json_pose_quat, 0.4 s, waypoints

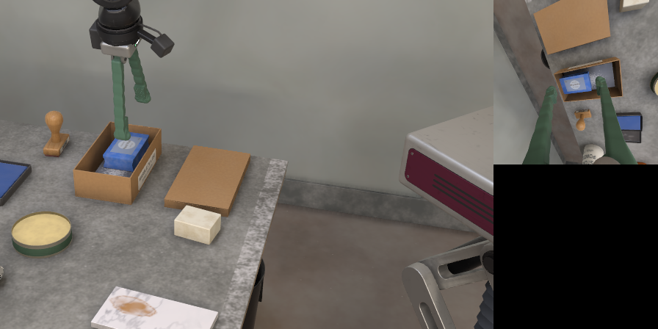R 565 395 116, 16 -17 -97, -65 72 -23, 82. Camera -425 867 689, 69 -50 -52, -56 -83 5
{"arm": {"position": [0.565, 0.395, 0.116], "rotation": [0.046, -0.357, 0.927, -0.108], "gripper": 0.082}}

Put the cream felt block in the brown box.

{"arm": {"position": [0.463, 0.393, 0.113], "rotation": [0.023, -0.337, 0.939, -0.060], "gripper": 0.066}}
